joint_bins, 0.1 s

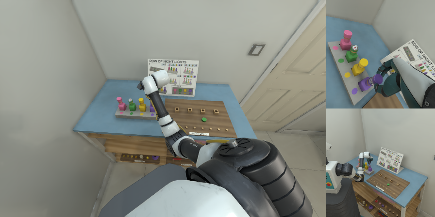R joints 30 4 101 1 -93 5, 556 -263 181, 0 1 -100, 100 -9 0, 26, tips 15 25 124, 24 67 126, 6 66 125, -10 43 56, -22 42 51. Torso joints 440. Base. Head -32 49. Camera 59 -44 680, 56 -34 -76, -52 -85 0

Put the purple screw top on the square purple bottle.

126 128 127 128 131 128 30 128 128 128 128 128 128 128 128 128 128 128 128 128 128 128 128 128 128 128 128 128
